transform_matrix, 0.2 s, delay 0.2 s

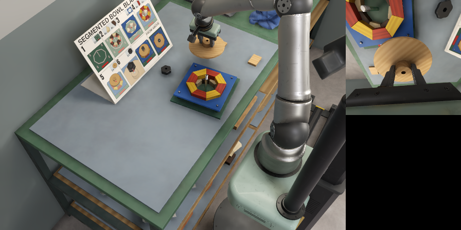R 496 -281 163, 2 -31 -95, 100 7 0, 38. Camera -18 739 1162, 34 -50 -80, -84 -55 -1
matrix: -0.063 0.998 0.023 0.496 0.947 0.067 -0.315 -0.281 -0.316 0.002 -0.949 0.163; gripper: 0.038

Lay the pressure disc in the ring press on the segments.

matrix: 0.118 0.992 -0.040 0.446 0.943 -0.125 -0.308 -0.196 -0.310 -0.001 -0.951 0.160; gripper: 0.028
